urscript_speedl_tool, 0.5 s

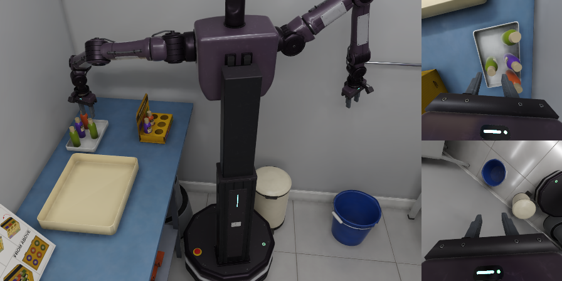R 665 1066 1477, 19 97 17, -79 26 -56, 44. L -618 1152 1511, -1 100 1, -92 -1 38, 44. Base. Camera 2109, 0 66 75, 100 1 0

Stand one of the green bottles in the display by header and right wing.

speedl(in_tool([-0.001, 0.000, 0.000, 0.00, 0.00, 0.00]), a=5) # right
rq_move(153) # right
speedl(in_tool([0.001, 0.000, 0.080, 0.02, 0.00, 0.00]), a=5) # left
rq_move(153) # left
set_base([0.000, 0.000, 0.000])
